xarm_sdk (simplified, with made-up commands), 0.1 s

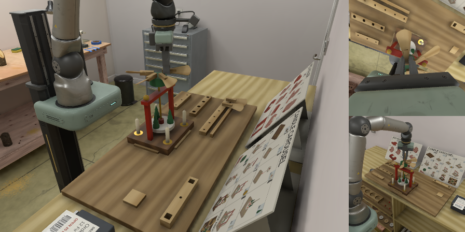R 505 -13 1122, -1 6 -100, 45 -89 -5, 10. Base. Camera 903 -687 1381, -42 77 -48, 88 48 -1
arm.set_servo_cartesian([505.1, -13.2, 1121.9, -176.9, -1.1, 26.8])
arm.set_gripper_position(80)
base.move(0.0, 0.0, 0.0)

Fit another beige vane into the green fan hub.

arm.set_servo_cartesian([504.4, -11.0, 1115.9, -177.0, 0.4, 26.8])
arm.set_gripper_position(3)
base.move(0.0, 0.2, 0.0)
